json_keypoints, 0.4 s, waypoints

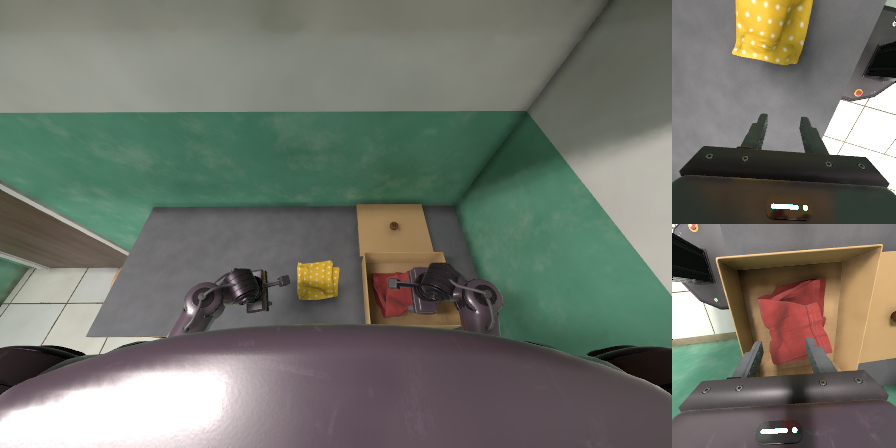R 296 -228 166, 11 0 -99, 99 0 11, 61. L 308 219 132, 17 -1 -99, -97 -17 -16, 46. Base. Head 0 58. Camera 121 1 857, 53 0 -85, 0 -100 0
{"right": {"points": [283.3, -228.1, 284.8, 256.3, -227.8, 161.1, 336.5, -227.5, 169.9]}, "left": {"points": [287.5, 219.8, 250.7, 275.4, 213.3, 127.0, 339.7, 224.3, 137.8]}, "base": [0.0, 0.0, 0.000], "head": [0.000, 1.013]}

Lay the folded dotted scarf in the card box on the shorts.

{"right": {"points": [290.2, -143.7, 286.6, 266.7, -141.3, 162.7, 343.7, -141.2, 172.4]}, "left": {"points": [295.3, 209.5, 249.9, 280.1, 202.0, 126.6, 345.2, 210.5, 135.9]}}
